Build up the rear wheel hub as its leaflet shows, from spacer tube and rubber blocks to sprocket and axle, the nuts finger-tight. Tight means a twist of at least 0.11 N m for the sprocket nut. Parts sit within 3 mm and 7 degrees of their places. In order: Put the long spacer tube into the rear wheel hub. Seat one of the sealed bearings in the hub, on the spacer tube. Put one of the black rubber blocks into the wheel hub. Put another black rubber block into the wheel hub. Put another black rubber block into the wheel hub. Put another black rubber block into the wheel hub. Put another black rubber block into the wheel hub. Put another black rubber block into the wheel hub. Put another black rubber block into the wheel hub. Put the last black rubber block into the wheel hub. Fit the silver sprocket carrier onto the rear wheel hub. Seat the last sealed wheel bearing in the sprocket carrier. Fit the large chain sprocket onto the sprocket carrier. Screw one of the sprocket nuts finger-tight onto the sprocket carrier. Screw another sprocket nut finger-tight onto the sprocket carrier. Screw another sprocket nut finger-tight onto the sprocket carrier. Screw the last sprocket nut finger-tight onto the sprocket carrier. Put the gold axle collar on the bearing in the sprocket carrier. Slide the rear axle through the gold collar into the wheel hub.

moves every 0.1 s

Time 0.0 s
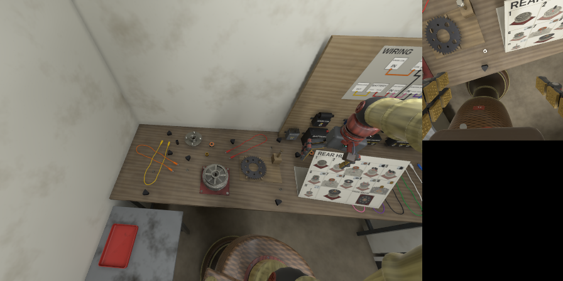C555 R610650331500600500593500464132e563531252

R500499499
B503504500
B509514500
B517527500
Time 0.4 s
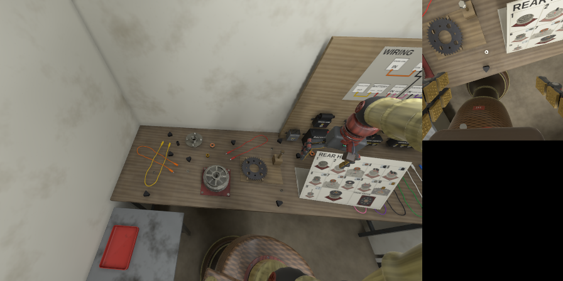C555 R610650332500600501593500464132e562531253

R496499503 B524537500
B529543500
B530545500
B527542500
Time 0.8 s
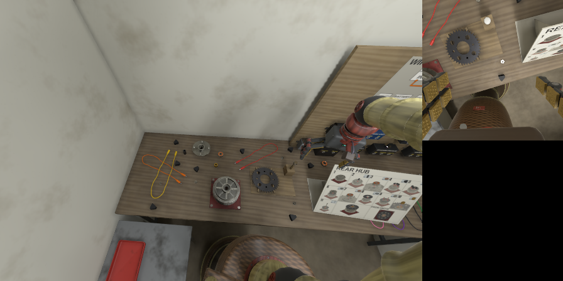C556 R610650331500600500593500465132e565531250

B522534500
B515523500
hold
hold
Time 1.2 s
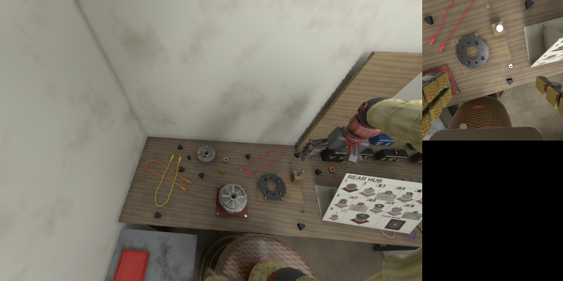C556 R611650329501600500593499464132e564530250

hold
hold
hold
R498493502500500500460
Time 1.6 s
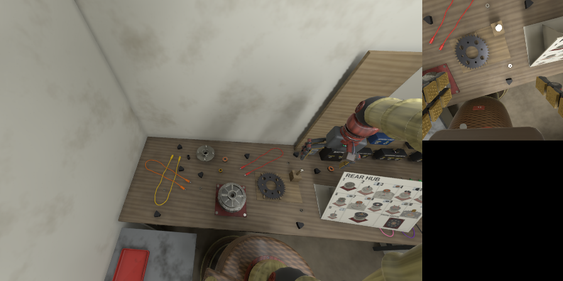C555 R610650331500600500593500464132e563531252

R496487500500500500460
R486489502500500500460
R474497507
R460507514500500500460
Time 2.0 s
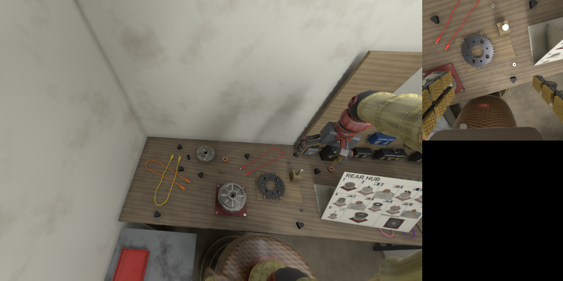C555 R602647334501600500593499464121e560530251

R451515518500500500460
R445520519500500500460
R444523519501500501460
R444524519501500501460
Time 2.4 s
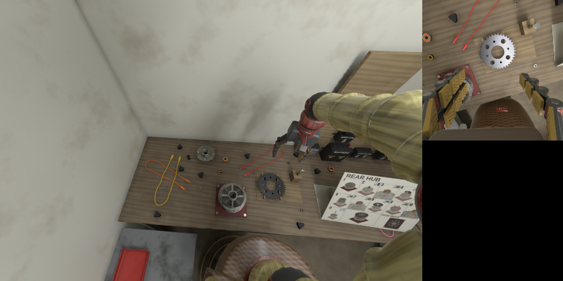C555 R576658344502600500593498464080e556532258

R445525518501500501460
R445526518501500502460
R445526518501500502463
R446526519
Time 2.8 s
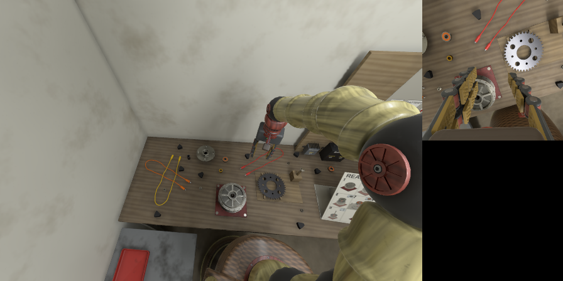C556 R555668352501600500593499464048e552535267

R446527519
R446528518
R446528519
R446528518500499501500
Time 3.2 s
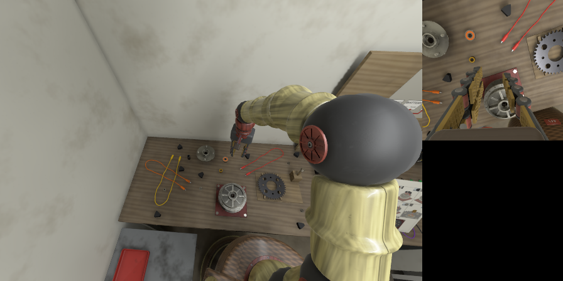C556 R532681360501600500593499464034e544542280

R447528518
R447528519
R447528519
R447529518
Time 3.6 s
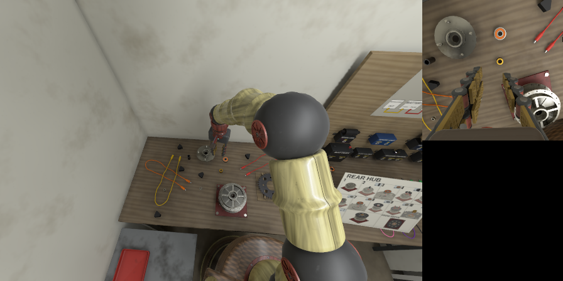C556 R509693369502600499594498465034e533552294

R447529518
R448530518
R448530519
R449531518
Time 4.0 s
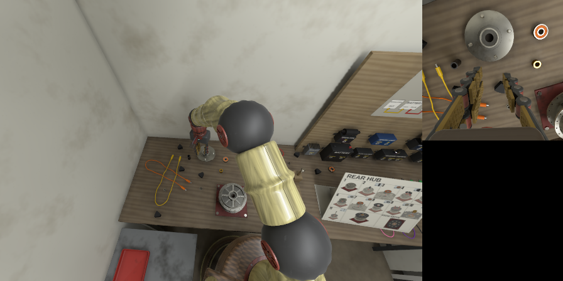C556 R486706377501600499594498465034e519566305

R451531517
R459529514
R469524511
R481518507
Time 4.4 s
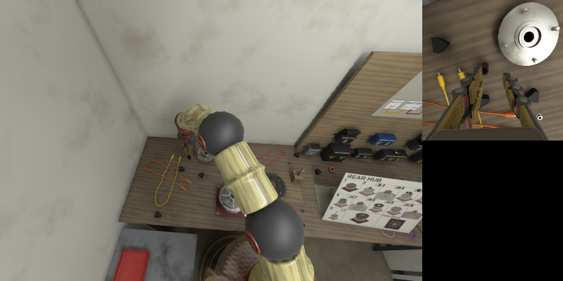C556 R470719383501600499594498465034e509581311

R491512503
R497506501
R500500500
hold
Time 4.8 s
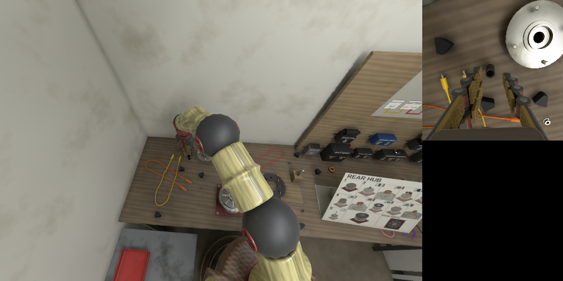C556 R468721384501600499594499465034e506585313

hold
hold
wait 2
R501496498
hold
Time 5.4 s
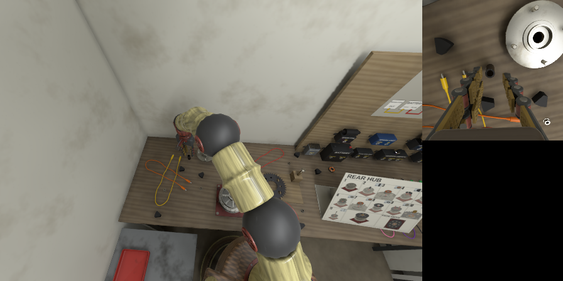C556 R468721384500600500594500465034e507584313

hold
hold
hold
R499506500
R497515501
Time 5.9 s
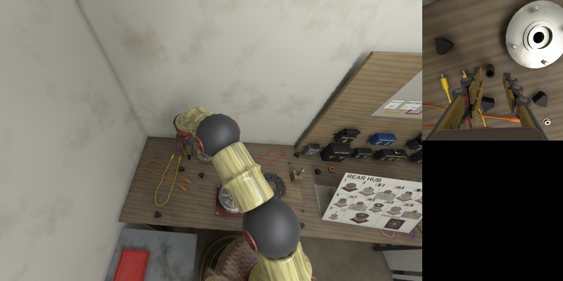C556 R468722385500600500594500465034e506585314

R497518500500501500500
R499513499500501500466
R501506498
R501501498
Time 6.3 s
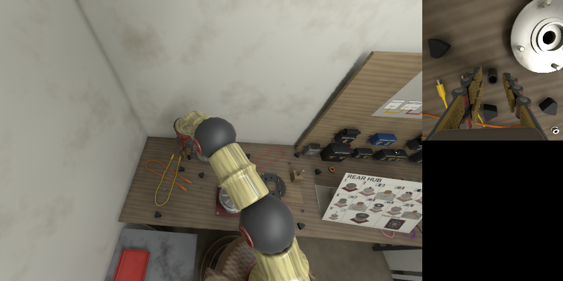C556 R467729384501600499593499464034e505590315

hold
hold
hold
hold
